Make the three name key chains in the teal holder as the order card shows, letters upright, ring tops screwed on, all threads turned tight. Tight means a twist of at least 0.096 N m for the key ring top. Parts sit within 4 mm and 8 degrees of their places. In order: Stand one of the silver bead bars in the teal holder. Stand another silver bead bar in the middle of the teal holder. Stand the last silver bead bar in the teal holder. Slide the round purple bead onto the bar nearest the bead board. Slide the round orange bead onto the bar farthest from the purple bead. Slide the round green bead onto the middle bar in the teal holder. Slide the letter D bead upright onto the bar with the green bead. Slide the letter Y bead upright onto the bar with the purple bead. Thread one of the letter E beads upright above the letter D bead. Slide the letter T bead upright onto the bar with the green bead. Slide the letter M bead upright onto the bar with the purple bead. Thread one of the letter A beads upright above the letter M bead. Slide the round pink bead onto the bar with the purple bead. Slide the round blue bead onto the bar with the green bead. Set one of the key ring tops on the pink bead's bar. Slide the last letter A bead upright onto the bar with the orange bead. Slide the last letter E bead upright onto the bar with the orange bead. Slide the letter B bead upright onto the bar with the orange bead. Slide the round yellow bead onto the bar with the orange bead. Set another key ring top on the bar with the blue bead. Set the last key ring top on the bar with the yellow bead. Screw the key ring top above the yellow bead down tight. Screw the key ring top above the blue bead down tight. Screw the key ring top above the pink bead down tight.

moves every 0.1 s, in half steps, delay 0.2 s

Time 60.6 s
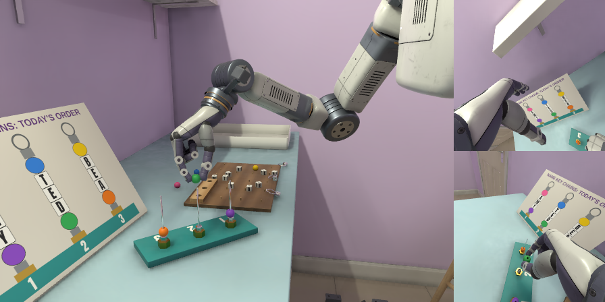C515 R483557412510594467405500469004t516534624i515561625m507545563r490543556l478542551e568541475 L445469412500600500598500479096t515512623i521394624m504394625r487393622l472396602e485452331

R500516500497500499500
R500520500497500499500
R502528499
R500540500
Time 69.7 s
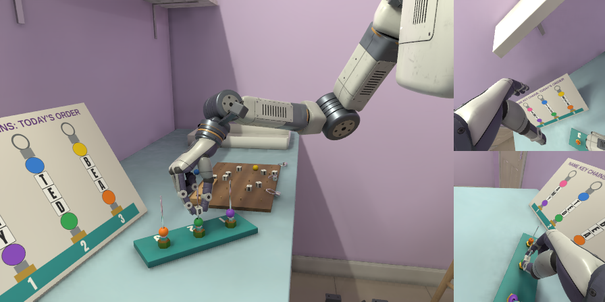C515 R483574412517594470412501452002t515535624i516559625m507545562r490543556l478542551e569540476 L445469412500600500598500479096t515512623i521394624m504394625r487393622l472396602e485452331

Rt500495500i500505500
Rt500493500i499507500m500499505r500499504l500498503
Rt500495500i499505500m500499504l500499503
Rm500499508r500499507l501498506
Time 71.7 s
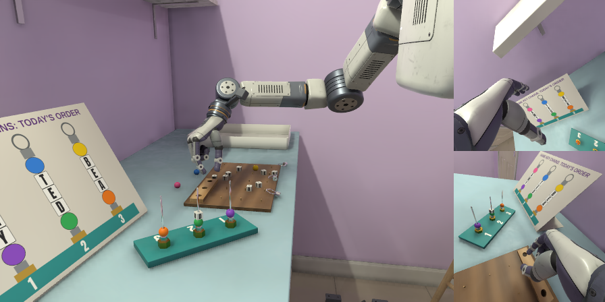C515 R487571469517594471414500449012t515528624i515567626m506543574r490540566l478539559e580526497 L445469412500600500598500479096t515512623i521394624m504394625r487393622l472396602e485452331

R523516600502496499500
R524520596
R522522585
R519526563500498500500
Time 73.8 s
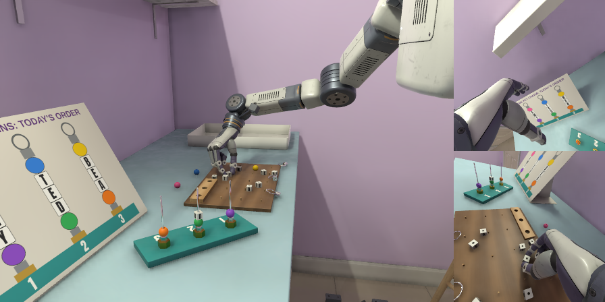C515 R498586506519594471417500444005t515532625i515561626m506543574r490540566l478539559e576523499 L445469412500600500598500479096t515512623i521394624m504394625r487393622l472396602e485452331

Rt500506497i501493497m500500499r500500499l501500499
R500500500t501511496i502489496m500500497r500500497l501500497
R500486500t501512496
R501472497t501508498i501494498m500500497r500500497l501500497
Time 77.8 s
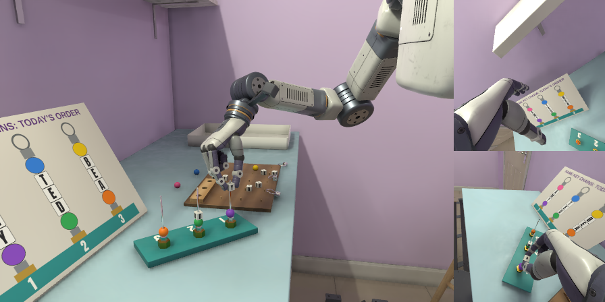C515 R499567422517594471413500450003t515534624i516559625m506545565r490542558l479541553e582535489 L445469412500600500598500479096t515512623i521394624m504394625r487393622l472396602e485452331

R500524500t500501500i500499500
R500510500t500499500i500501500m500500499
Rt500497500i499503500m500500499
Rt500495500i500505500
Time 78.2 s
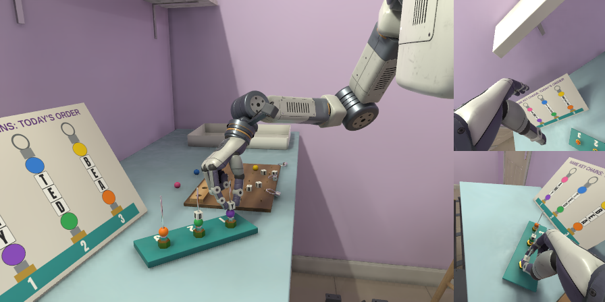C515 R499576422517594470413500450003t515534624i516559625m506545566r490542558l479541553e584537487 L445469412500600500598500479096t515512623i521394624m504394625r487393622l472396602e485452331

hold
Ri500504500m500499503r500499503l500499502
R499498504i499502500m500499505r500499505
R496490523500502500500m500500505
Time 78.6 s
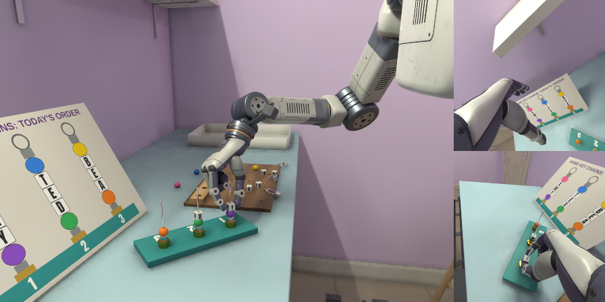C515 R499576422517594471413500450010t515529624i516564625m506545565r490542558l479541553e584537487 L445469412500600500598500479096t515512623i521394624m504394625r487393622l472396602e485452331

R494482547500504500500t500499500m500501504r500499504l500500502
R503484573500504500500m500501503r500499503
R518490591500504500500r500500502l500500502e540464541
R529496602500506500500m500500502r500500501l500500502
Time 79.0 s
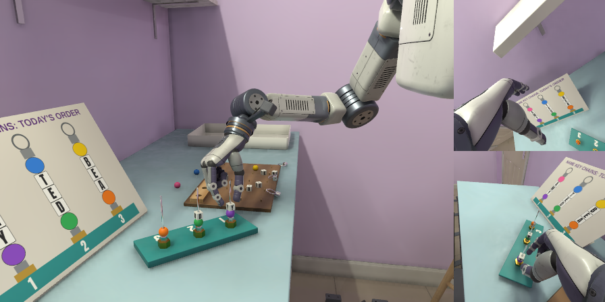C515 R499574426517594471413500451012t515528624i515566625m507544570r490541563l478540555e585534489 L445469412500600500598500479096t515512623i521394624m504394625r487393622l472396602e485452331

R533500603499506498500
R535504602500506500500l500500502
R537508602500506500500m500500501
R539512601500506500500l501500501
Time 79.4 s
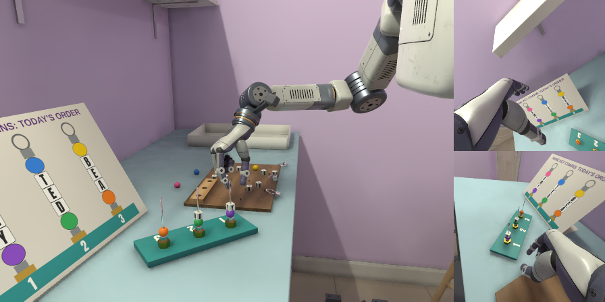C515 R504573448515594470411500455013t515528624i515566625m507544573r490540566l478540558e595525498 L445469412500600500598500479096t515512623i521394624m504394625r487393622l472396602e485452331

R541514600500506500500m500499501
R541516596500506500500
R538520586
R531526563501504497500
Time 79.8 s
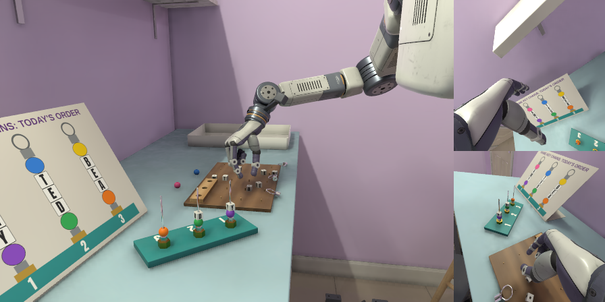C515 R512575470514594469409500459012t515528624i515566625m507544574r490540566l479540559e606515505 L445469412500600500598500479096t515512623i521394624m504394625r487393622l472396602e485452331

R522528537501504497500
R511518517
hold
hold
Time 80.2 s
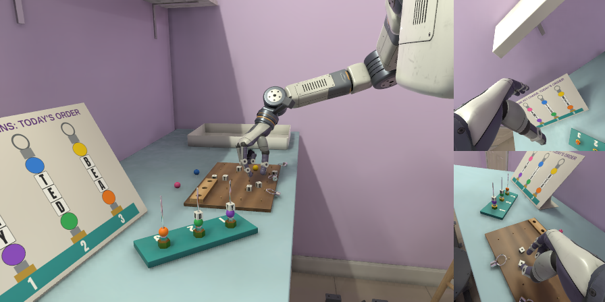C515 R518580484513594469407500462012t515528624i515566625m507543574r490540566l479540559e611511506 L445469412500600500598500479096t515512623i521394624m504394625r487393622l472396602e485452331

hold
hold
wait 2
R502512493498496501500
R502524489498492501500
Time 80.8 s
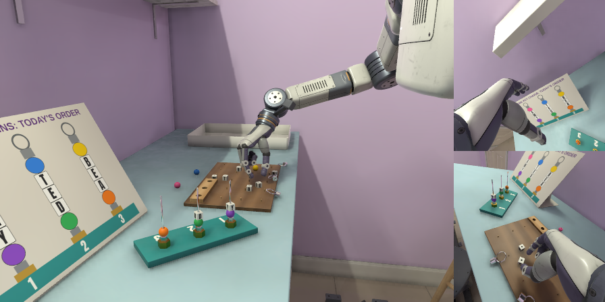C515 R519581485513594469407501462012t515528624i515566625m507543574r490540566l479540559e611512505 L445469412500600500598500479096t515512623i521394624m504394625r487393622l472396602e485452331

R502526489498492501500
R502520493t500504500i500495500
R502514495
R501508497i501494500
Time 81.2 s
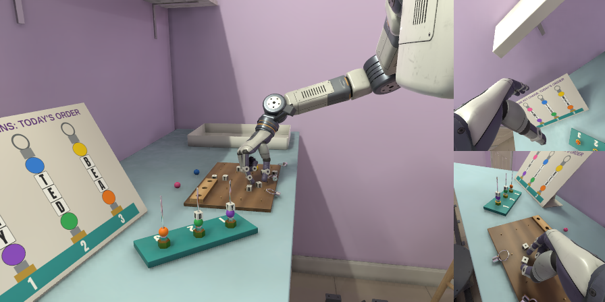C515 R519585483514594468409500458012t515528624i515566625m507543574r490540566l479540559e610515504 L445469412500600500598500479096t515512623i521394624m504394625r487393622l472396602e485452331

Rt500503500i501494500
Rt500503500i501495500
Rt500503500i501494500
Rt500502499i500496498
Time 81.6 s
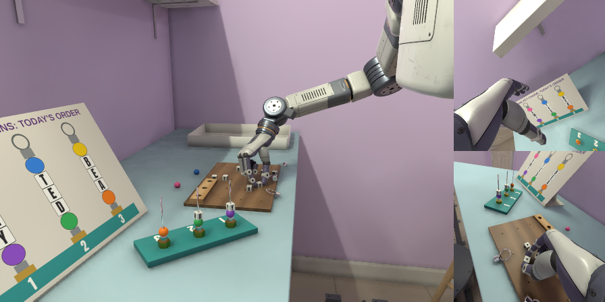C515 R519586482514594468409500458005t515532624i516560626m507543574r490540566l479540559e610516503 L445469412500600500598500479096t515512623i521394624m504394625r487393622l472396602e485452331

R500498500t500507498i501492497m500500498r500500498l500500498
R500488500t501513496i502488495m500500497r500500497
R499476498m500500497l500500497
R493466488i502488496m500500497r500500497
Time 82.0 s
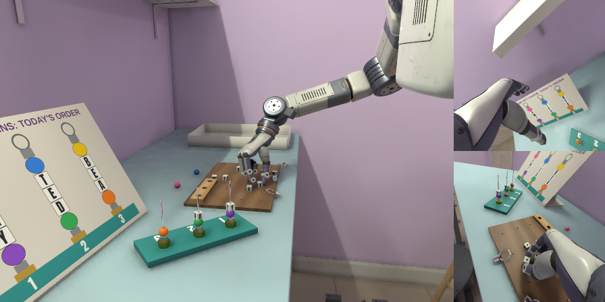C515 R519586482514594468409500458003t515532624i516557625m507543573r490540565l479540558e610516503 L445469412500600500598500479096t515512623i521394624m504394625r487393622l472396602e485452331

R485460471500498500500m500500497r500500497l501501498
R473456450500496500500m500500497r500500497l501501498
R465456432500496500500m500500497r500500497l500501498
R458456419500496500500
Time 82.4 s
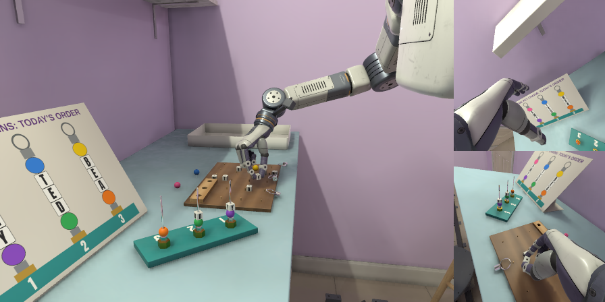C515 R517578478514594469410500457002t515533624i516557625m507543569r490540561l479540555e610513505 L445469412500600500598500479096t515512623i521394624m504394625r487393622l472396602e485452331

R455460416t502513496m500500497r500501497l500500498
R455462416500496500500
R456462414m500500497l500501498
R456464414498496501500
